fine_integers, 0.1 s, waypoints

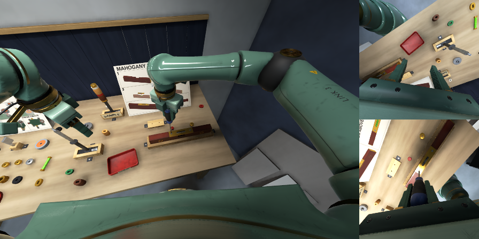R 417 20 230, 1 -2 -100, -57 -82 1, 29. L 334 307 290, 0 -1 -100, 54 84 0, 60. Base. Head -4 54. Camera 108 -4 629, 58 -4 -81, -6 -100 0
41721,2009,22997,29856,-9382,266,2936,33384,30745,29037,8903,30078,-88,6028,0,0,0,-631,9497

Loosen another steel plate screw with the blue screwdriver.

41786,2128,22953,31245,-2003,161,0,33353,30721,29077,8901,30075,-84,6028,22,-67,-1,-644,9492
